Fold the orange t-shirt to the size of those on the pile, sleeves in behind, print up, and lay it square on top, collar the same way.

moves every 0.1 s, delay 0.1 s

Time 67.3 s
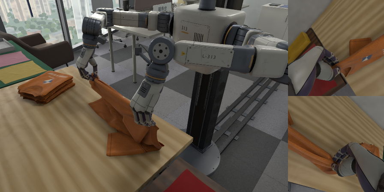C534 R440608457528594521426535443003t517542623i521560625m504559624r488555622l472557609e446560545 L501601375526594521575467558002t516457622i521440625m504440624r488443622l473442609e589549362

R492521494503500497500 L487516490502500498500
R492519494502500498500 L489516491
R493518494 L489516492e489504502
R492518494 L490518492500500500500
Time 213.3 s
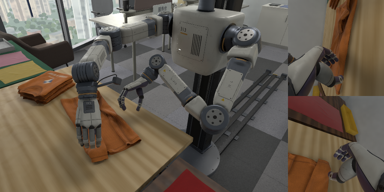C534 R457621373492600498525500403047t515516625i521577625m504578625r488578622l472580609e461570478 L484630424494584446600503493044t514483624i521424625m504424625r487423622l472422609e562616388

L503511452490524470500e508471474
L506509452496525471500e511471473
L509506454502523474500e514471474
L511504459508521478500e517472476
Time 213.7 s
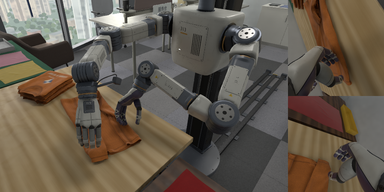C534 R457621373492600498525500403047t515516625i521577625m504578625r488578622l472580609e461569478 L485634407506575434589466470044t514483624i521424625m504424625r487423622l472422609e564605378

L513501465513518483500e519473478
L514498470517515488500e521475480
L513495475519512492500e522477482
L513492479521509496500e522479485
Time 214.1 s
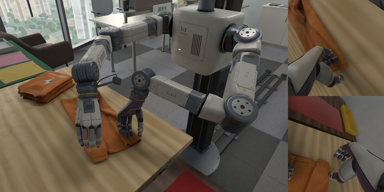C534 R457621373492600498525500403047t515516625i521577625m504578625r488578622l472580609e461570478 L490635391510581442562449440044t514483624i521424625m504424625r487423622l472422609e571594370

L512490484521505499500e522481487
L510488487521502501500e522483489
L509487490520499503500e520487491
L507485491519497504500e520488492
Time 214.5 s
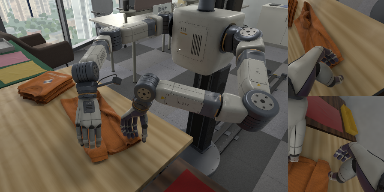C534 R457621373492600498525500403047t515516625i521577625m504578625r488578622l472580609e461569478 L494632385508593465555466424044t514483624i521424625m504424625r487423622l472422609e579587364

L506485492518496505500e520489493
L504486492515495505500e516491495
L503487493513495504500e514492496
L502490494510496503500e510496498
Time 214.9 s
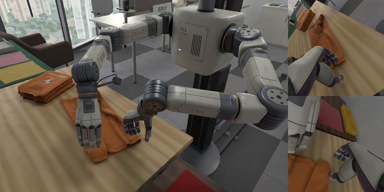C534 R457621373492600498525500403047t515516625i521577625m504578625r488578622l472580609e461570478 L496626382504599488560489421044t514483624i521424625m504424625r487423622l472422609e587582361

L501492496507497503500e508496498
L501495497505498502500
hold
L500499499
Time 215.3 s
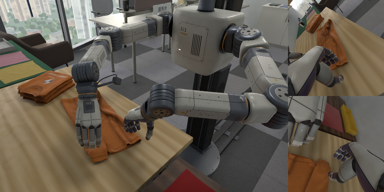C534 R457621373492600498525500403047t515516625i521577625m504578625r488578622l472580609e461570478 L497623381500600499563499423044t514483624i521424625m504424625r487423622l472422609e590581360

hold
hold
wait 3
L500500501
L500500502
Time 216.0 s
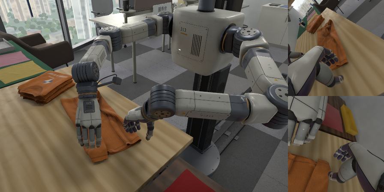C534 R457621373492600498525500403047t515516625i521577625m504578625r488578622l472580609e461570478 L497623380500600500564500423044t514483624i521424625m504424625r487423622l472422609e590581360

hold
hold
hold
R498503502500497500500t500499500i500501500m500501500r500501500l500501500 L494503507500501500500t501501500i500498500m500499500r500499500l500498500
R496507504500495500500t500498500i500502500m500502500r500503500l500503500 L489506514t501502500i500497500m500497500r500497500l500497500
